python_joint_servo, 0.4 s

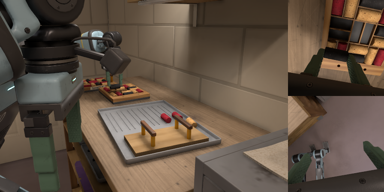R joints 144 73 -80 119 -70 112 -130, 403 -364 192, 0 0 -100, 0 -100 0, 110. L joints 141 91 -95 118 -85 100 -41, 393 470 84, 0 -1 -100, 93 37 0, 48. Torso joints 276. Base. Camera 509 -666 369, 2 95 -30, 100 -3 -2
right.servo_j([2.515, 1.280, -1.390, 2.081, -1.226, 1.950, -2.265])
right.gripper.move(0.110)
left.servo_j([2.464, 1.584, -1.656, 2.060, -1.478, 1.737, -0.709])
left.gripper.move(0.048)
torso.move(0.276)
base.move(0.000, 0.000, 0.000)

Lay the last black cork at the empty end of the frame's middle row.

left.servo_j([2.441, 1.643, -1.647, 2.030, -1.507, 1.741, -0.747])
left.gripper.move(0.044)
